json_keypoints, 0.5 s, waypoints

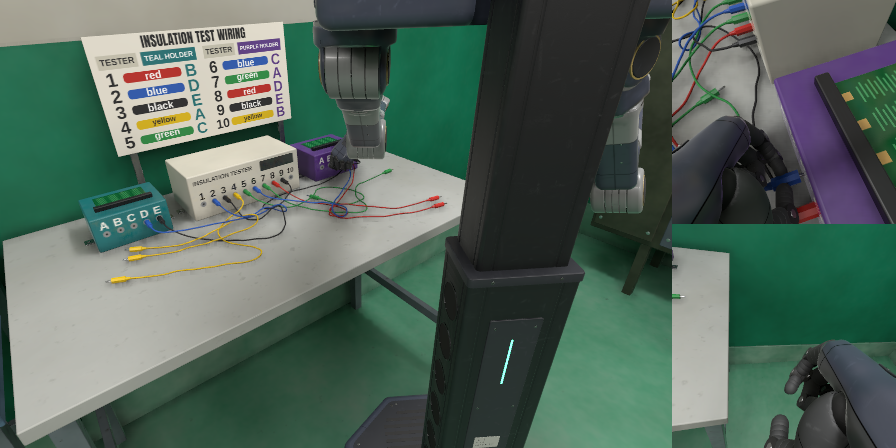R 442 -340 154, -3 40 -91, 100 9 0, 12, tips 17 28 106, 17 66 108, 6 43 74, -10 40 66, -21 39 59. L 642 202 36, 48 3 -88, 58 -77 29, 0, tips 16 -36 106, 18 -56 108, 7 -45 63, -10 -44 56, -22 -42 51. Base. Camera -598 273 532, 87 -3 -50, -6 -100 -3
{"right": {"points": [446.4, -388.5, 263.9, 426.4, -341.2, 154.3, 458.1, -338.5, 154.3], "thumb": [17.3, 27.9, 106.5], "index": [17.3, 66.1, 107.6], "middle": [6.2, 43.4, 73.9], "ring": [-9.7, 40.0, 66.0], "little": [-21.1, 39.4, 59.4]}, "left": {"points": [584.7, 198.6, 141.1, 647.6, 194.3, 38.5, 636.0, 209.6, 32.8], "thumb": [16.2, -35.5, 106.2], "index": [18.4, -56.4, 108.3], "middle": [6.6, -44.8, 62.6], "ring": [-10.3, -43.7, 55.8], "little": [-21.8, -41.7, 50.7]}, "base": [0.0, 0.0, 0.000]}

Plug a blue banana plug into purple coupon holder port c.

{"right": {"points": [447.3, -387.8, 263.7, 427.0, -340.7, 154.1, 459.0, -337.9, 154.1], "index": [17.4, 66.2, 107.6], "middle": [6.1, 43.8, 73.4], "ring": [-9.9, 40.2, 65.8], "little": [-20.9, 39.5, 59.5]}, "left": {"points": [596.8, 205.4, 143.7, 660.6, 201.9, 41.6, 649.0, 217.1, 35.8], "thumb": [20.7, -57.7, 92.1], "index": [23.6, -34.9, 92.8], "middle": [6.6, -44.8, 62.7], "ring": [-10.4, -43.8, 55.6], "little": [-21.8, -42.3, 50.1]}, "base": [0.1, 0.0, 0.000]}
